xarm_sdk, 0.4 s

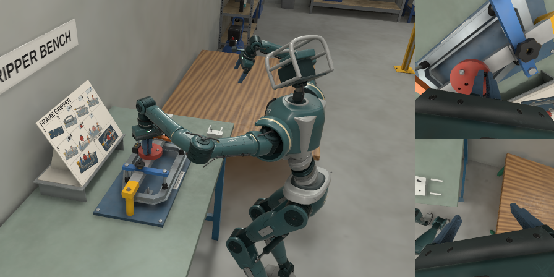R 477 -340 255, 40 -4 -92, 61 -73 30, 110. L 481 445 165, -1 1 -100, 45 89 1, 8. Base. Camera -434 1545 1086, 43 -74 -51, -85 -52 5
right.set_servo_cartesian([476.9, -340.2, 254.6, 161.9, -15.7, 44.8])
right.set_gripper_position(850)
left.set_servo_cartesian([480.6, 445.0, 165.4, 179.5, -0.7, 153.0])
left.set_gripper_position(64)
base.move(0.0, 0.0, 0.0)

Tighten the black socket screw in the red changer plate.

right.set_servo_cartesian([476.8, -340.4, 254.6, 161.9, -15.7, 44.8])
left.set_servo_cartesian([480.6, 445.0, 165.6, 180.0, -0.7, 129.9])
left.set_gripper_position(0)
